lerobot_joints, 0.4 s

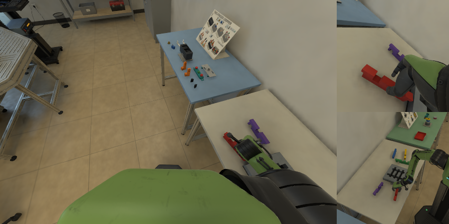R joints -34 48 127 -82 91, 294 -399 906, 1 -2 -100, 52 -85 2, 19, tips 15 23 124, 15 71 126, 6 43 74, -10 40 66. Torso joints 815. Base. Camera 118 1 1554, 51 1 -86, 2 -100 0
{"j1.pos": -34.2, "j2.pos": 48.4, "j3.pos": 127.2, "j4.pos": -82.3, "j5.pos": 90.9, "grip.pos": 20, "thumb_x.pos": 14.7, "thumb_y.pos": 22.8, "thumb_z.pos": 124.3, "index_x.pos": 15.3, "index_y.pos": 71.0, "index_z.pos": 125.7, "middle_x.pos": 6.4, "middle_y.pos": 43.4, "middle_z.pos": 74.4, "ring_x.pos": -10.1, "ring_y.pos": 40.3, "ring_z.pos": 65.7, "t1.pos": 814.8, "forward.pos": 0.0, "left.pos": 0.0, "turn_left.pos": 0.0}

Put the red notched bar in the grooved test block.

{"j1.pos": -33.1, "j2.pos": 46.1, "j3.pos": 124.5, "j4.pos": -80.6, "j5.pos": 88.6, "grip.pos": 20, "thumb_x.pos": 14.7, "thumb_y.pos": 22.6, "thumb_z.pos": 124.3, "index_x.pos": 15.1, "index_y.pos": 71.0, "index_z.pos": 124.8, "middle_x.pos": 6.3, "middle_y.pos": 43.4, "middle_z.pos": 74.5, "ring_x.pos": -10.1, "ring_y.pos": 40.3, "ring_z.pos": 65.8, "t1.pos": 814.8, "forward.pos": 0.0, "left.pos": 0.0, "turn_left.pos": 0.0}
